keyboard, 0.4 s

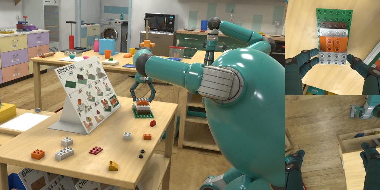R 388 307 1705, -1 100 0, -39 -1 -92, 126, tips 0 -75 146, 12 74 147, -12 74 147. L 24 464 1540, 0 100 1, -99 0 -13, 62, tips 0 41 145, 12 -39 146, -12 -39 146. Base. Camera 1251, 1 28 96, 100 -5 0

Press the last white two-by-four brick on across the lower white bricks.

L> a8 r26 s17 z12 thumb 0 6 0 index 0 -6 0 middle 0 -7 0
